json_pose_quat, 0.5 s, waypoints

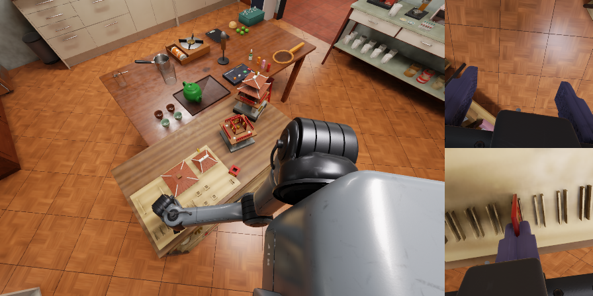R 418 -167 871, 0 0 -100, -65 -76 0, 4. L 320 480 1028, 0 0 -100, 0 -100 0, 94. Base. Head -80 60. Camera 172 -65 1772, 9 -49 -87, -98 -18 0
{"right": {"position": [0.418, -0.167, 0.871], "rotation": [0.001, 0.937, -0.349, 0.002], "gripper": 0.004}, "left": {"position": [0.320, 0.480, 1.028], "rotation": [0.000, -1.000, 0.000, 0.000], "gripper": 0.094}, "base": [0.000, 0.000, 0.000], "head": [-1.390, 1.049]}

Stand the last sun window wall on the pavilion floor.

{"right": {"position": [0.416, -0.174, 0.897], "rotation": [0.002, 0.939, -0.343, 0.004], "gripper": 0.000}, "head": [-1.388, 1.050]}
